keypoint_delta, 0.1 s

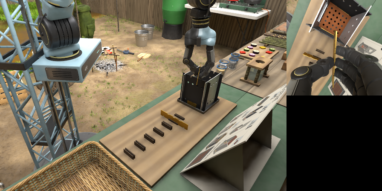R 229 382 768, 11 99 -5, 95 -12 -30, 0, tips 0 -11 175, 30 9 178, 0 9 177, -30 9 178. Camera 610, 0 55 84, 100 -1 0

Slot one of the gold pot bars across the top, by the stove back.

R524502534498501500501499487t500526485i500485493m500488494r500486493
